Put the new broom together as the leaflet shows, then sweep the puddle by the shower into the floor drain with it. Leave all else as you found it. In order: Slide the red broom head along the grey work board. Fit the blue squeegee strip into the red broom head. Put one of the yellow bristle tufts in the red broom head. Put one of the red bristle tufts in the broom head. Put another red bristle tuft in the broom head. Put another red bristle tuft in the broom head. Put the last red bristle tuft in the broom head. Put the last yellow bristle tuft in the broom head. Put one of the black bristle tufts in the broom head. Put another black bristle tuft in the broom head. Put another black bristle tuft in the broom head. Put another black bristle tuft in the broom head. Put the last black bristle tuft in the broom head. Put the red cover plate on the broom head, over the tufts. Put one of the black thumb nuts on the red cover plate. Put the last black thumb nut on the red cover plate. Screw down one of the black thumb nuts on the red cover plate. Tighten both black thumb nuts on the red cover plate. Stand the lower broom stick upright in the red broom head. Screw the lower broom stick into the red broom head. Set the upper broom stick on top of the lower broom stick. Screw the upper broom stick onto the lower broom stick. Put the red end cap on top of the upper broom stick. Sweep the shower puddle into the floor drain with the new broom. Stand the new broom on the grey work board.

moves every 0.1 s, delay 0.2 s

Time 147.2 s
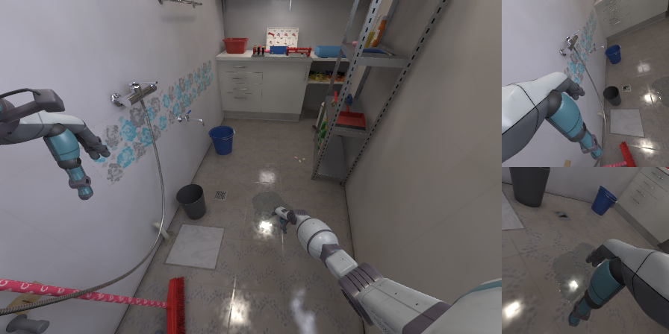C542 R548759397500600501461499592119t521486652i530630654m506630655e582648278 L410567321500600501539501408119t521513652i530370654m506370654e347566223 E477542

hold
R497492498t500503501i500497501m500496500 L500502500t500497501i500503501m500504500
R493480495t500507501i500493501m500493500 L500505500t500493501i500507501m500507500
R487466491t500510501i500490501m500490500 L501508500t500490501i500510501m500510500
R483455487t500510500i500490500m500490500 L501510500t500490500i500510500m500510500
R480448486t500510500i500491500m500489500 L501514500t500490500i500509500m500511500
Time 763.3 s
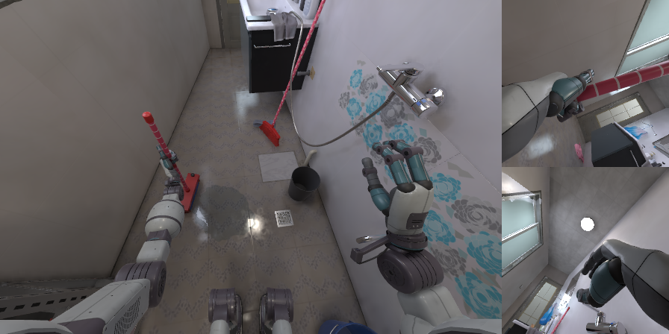C558 R572581304487500599495400500037t522530653i529586654m506587654e605617141 L399685394546475585588502453000t584382598i531457579m508453568e422650240 E500558

hold
hold
hold
L513499499
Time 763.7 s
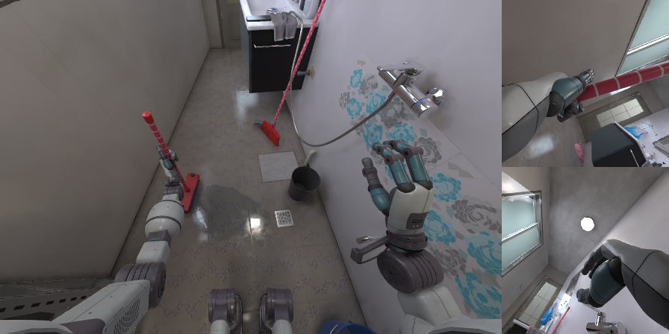C558 R573581304487500599495400500037t522530653i529586654m506587654e605617141 L400685394546474585588501453000t584382598i531457579m508453568e422650240 E500558

L526500497
L538501495499500502500
L542500495
L544500495499501501500
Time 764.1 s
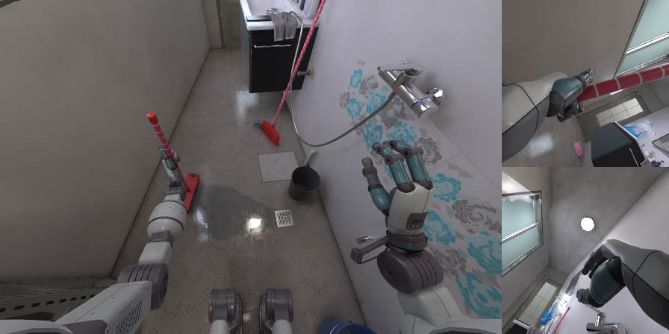C558 R573581304487500599495400500037t522530653i529586654m506587654e605617141 L406685393546475585588502453000t585382598i531457579m508453568e427651238 E500558

L544499496
L543500495
L543500495
L543499495499501500500
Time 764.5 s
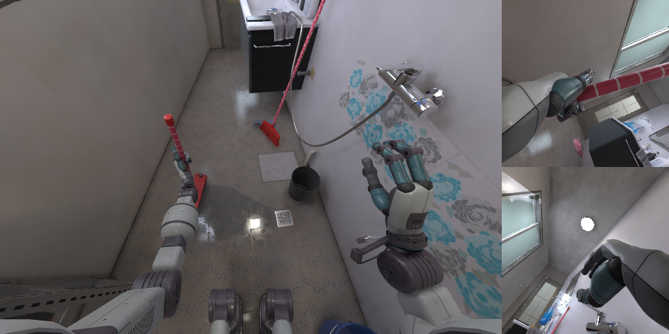C558 R572581304487500599495400500037t522530653i529586654m506587654e605617141 L421685391547475585588503453000t585382598i531457579m508453568e435653235 E500558

L544499496
L544499496499501500500
L544499495e519502494
L543499495e511501495
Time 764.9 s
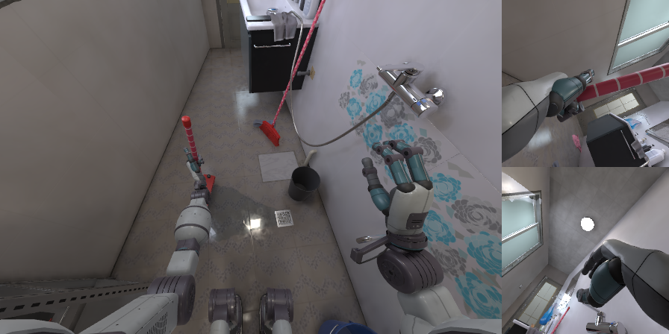C558 R572581304487500599495400500037t522530653i529586654m506587654e605617141 L438686389547475585588503452000t585382598i531457579m508453568e445654232 E500558

L542499495499501500500e507501496
L543499495499502500500e506501497
L543500494499502500500e504502497
L542500493499502500500e501501498
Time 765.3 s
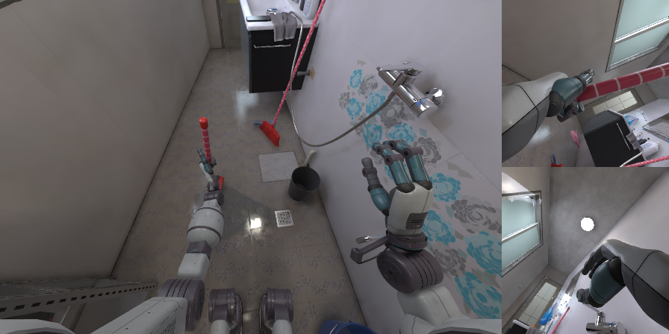C558 R572581304487500599495400500037t522530653i529586654m506587654e605617141 L456686387547475584587503452000t585382598i531457579m508453568e451654230 E500558

L542500491499503500500e500502497
L542500490499503500500e501501498
L542499489499504500500e502502497
L541499489499504499500e502501497
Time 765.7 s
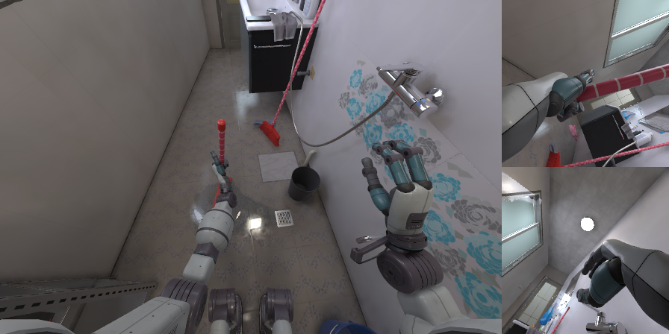C558 R572581304487500599495400500037t522530653i529586654m506587654e605617141 L473686385550474583586503449000t585382598i531457579m508452568e452655229 E500558

L540499488499505499500e501501498
L540500487499505500500e500501498
L540500485499506500500e503501496
L540500485499506500500e505501497
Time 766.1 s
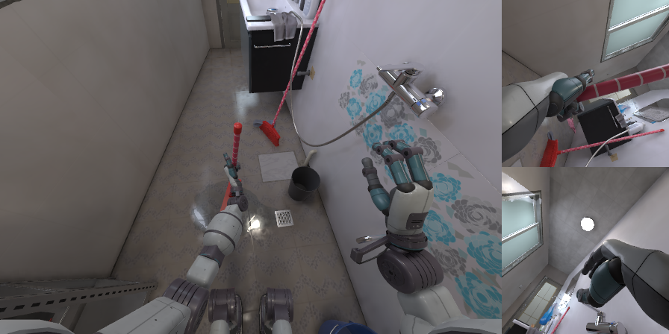C558 R572581304487500599495400500037t522530653i529586654m506587654e605617141 L490686380554474580583502445000t585383598i531457579m508452568e453655228 E500558

L540499485500505500500e502500499
L540499485499505499500e501501501
L539499485499505499500e501501501
L539499484499504499500e504500502
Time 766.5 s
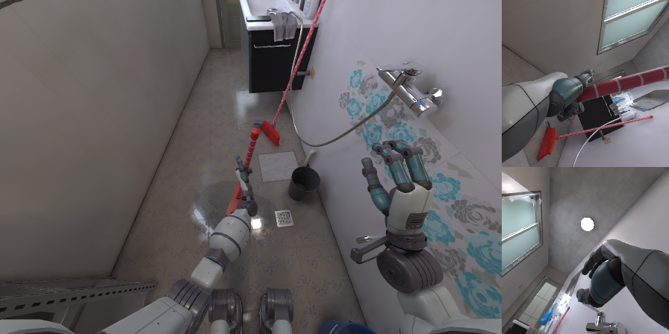C558 R572581304487500599495400500037t522530653i529586654m506587654e605617141 L506686374559474576579503439000t585383598i531457579m508452568e454655227 E500558

L540499485499503499500e504499506
L541499484499503500500e503500509
L540499485499503500500e503500511
L540500485e506498512
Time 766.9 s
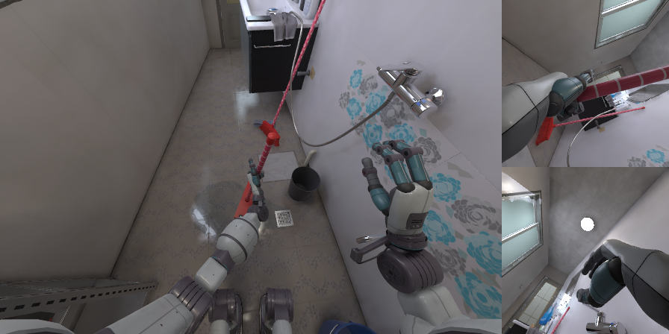C558 R572581304487500599495400500037t522530653i529586654m506587654e605617141 L523686367563474573576502435000t585383598i531457579m508452568e455654228 E500558

L540500485e510497513
L540499485e512497514
L540499484e514497515
L541499484e516495516
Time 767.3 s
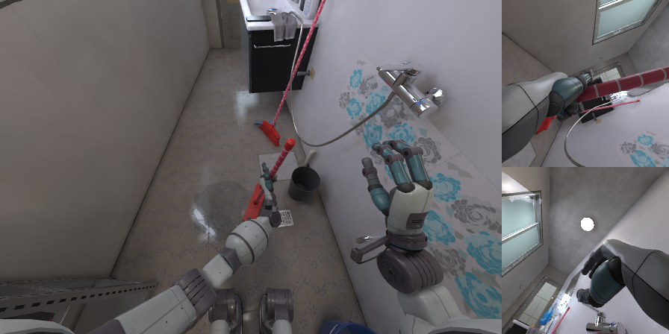C558 R572581304487500599495400500037t522530653i529586654m506587654e605617141 L541686360565474572575503434000t585383598i531457579m508452568e459653235 E500558

L540499485e518495516
L536499487e519495514
L530499489e516495512
L518499494e510497507
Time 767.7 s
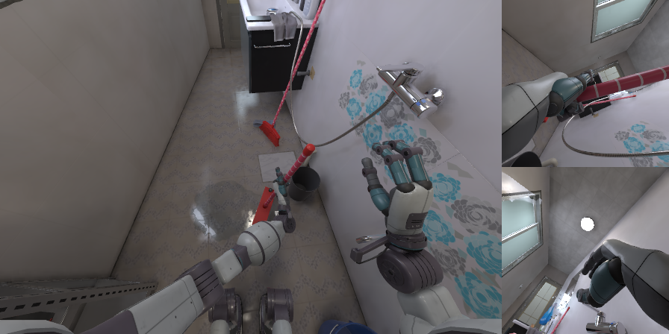C558 R572581304488500599495400500037t522530653i529586654m506587654e605617141 L555686355565474572575502434000t585383598i531457579m508452568e464651240 E500558

Le504500502
hold
L499500500
hold
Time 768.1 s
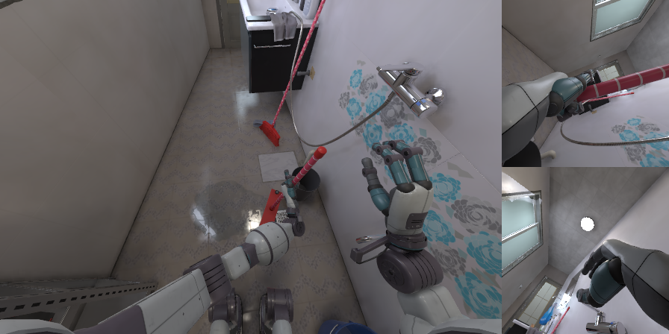C558 R572581304487500599495400500037t522530653i529586654m506587654e605617141 L563686351565474572575502433000t585383598i531457579m508452568e469650243 E500558

hold
L502488500e492502502
L501477499e482502505
L489471499e466504507
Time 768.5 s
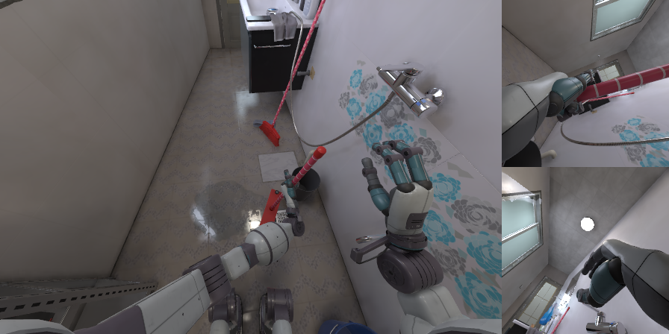C558 R572581304487500599495400500037t522530653i529586654m506587654e605617141 L563686352565474572574502433000t585383598i531457579m508452568e469650243 E500558

L472476497499498501500e457505501
L456485496499497502500e451506494
L449492496500497503500e452505488
L444498496500497503500e452504487
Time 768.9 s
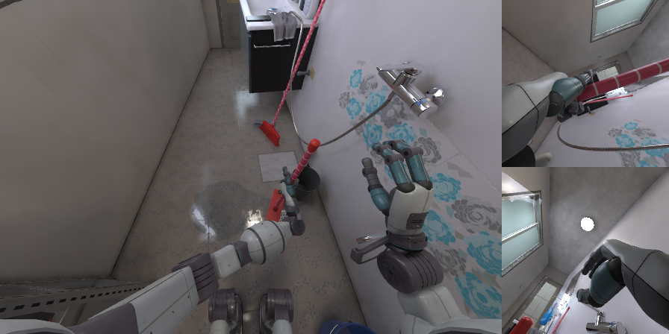C558 R572581304487500599495400500037t522530653i529586654m506587654e605617141 L558677351563473572575500434000t584382598i531456579m508453569e457651244 E500558

L444499496500497502500e454502487
L444498496499497502500e456500487
L445498497499496502500e460499481
L445498496500496502500e463498480
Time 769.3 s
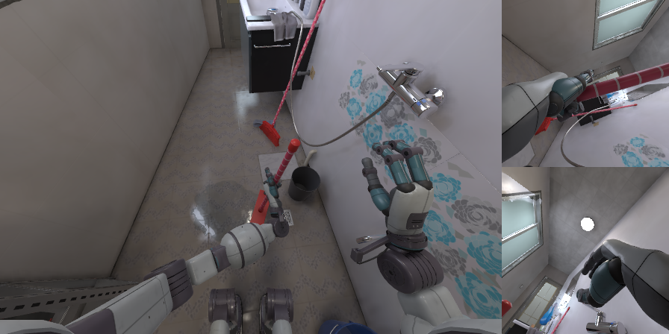C558 R572581304487500599495400500037t522530653i529586654m506587654e605617141 L537675349560473575578501438000t584382598i531457579m508453568e438652239 E500558

L445499496500496502500e463497482
L444499496499496502500e461494485
L444499496499496501500e461492487
L444499496499496501500e462491487
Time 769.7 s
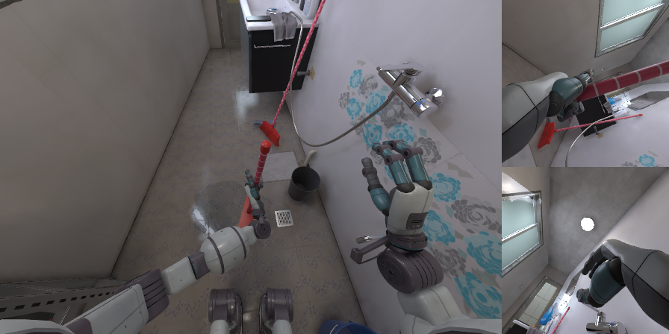C558 R572581304487500599495400500037t522530653i529586654m506587654e605617141 L511675348556473578581501442000t584382598i531456579m508453568e418651231 E500558

L445499496499497502500e463490488
L445498497499497502500e464489488
L444498497499496502500e465487488
L445499496499496502500e467487489
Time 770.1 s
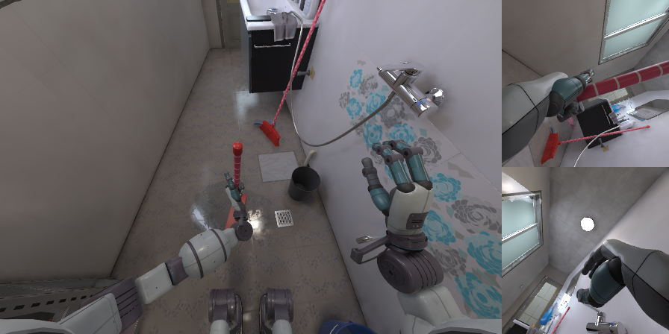C558 R572581304487500599495400500037t522530653i529586654m506587654e605617141 L491675346553473581584501445000t584382598i531456579m508453568e407648227 E500558

L447499496499496502500e469486490
L456499496499497502500e474488492
L467498498e481491494
L482498500499498502500e490495497
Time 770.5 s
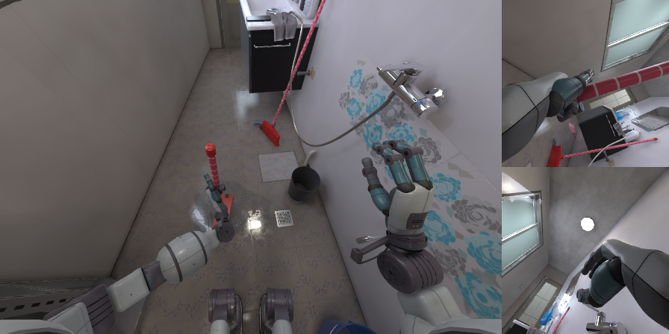C558 R573581304487500599495400500037t522530653i529586654m506587654e605617141 L467675345549473583586501450000t584382598i531456579m508453568e391641222 E500558

hold
hold
L501499500498500501500
hold
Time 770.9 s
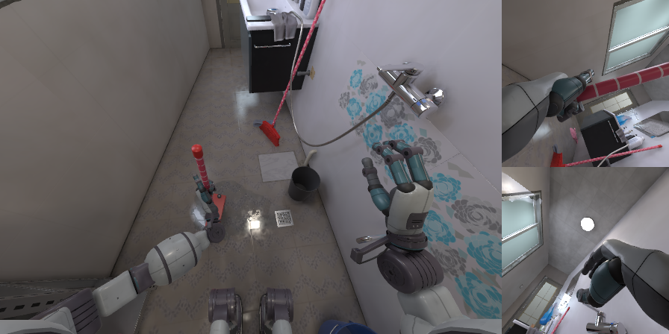C558 R572581304487500599495400500037t522530653i529586654m506587654e605617141 L460675344547473584587502451000t584382598i531456579m508453568e388640221 E500558

L500499500498500502500
L500499500498500503500
L501498500e504503492
L501498500499500503500e513509479
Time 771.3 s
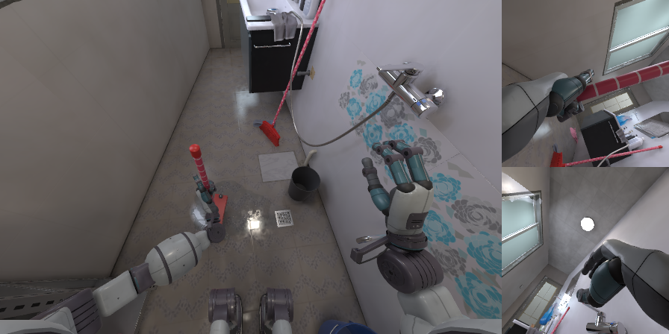C558 R573581304487500599495400500037t522530653i529586654m506587654e605617141 L460675344547473584587501451000t584382598i531456579m508453568e388640221 E500558

Le521512470
Le524513467
Le531514463
Le535514461
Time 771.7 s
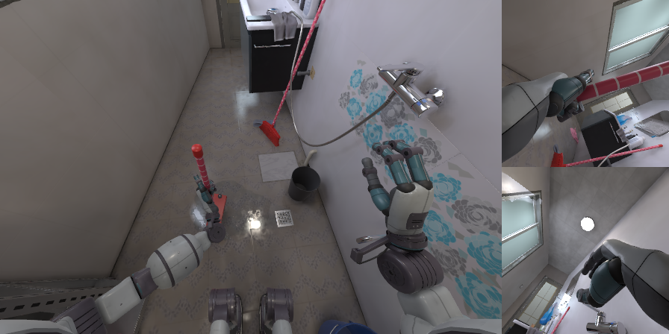C558 R572581304487500599495400500037t522530653i529586654m506587654e605617141 L460675344547474584587502451000t584382598i531456579m508453568e392642216 E500558

Le536512465
Le543514459
L501498500e543515459
Le578522436
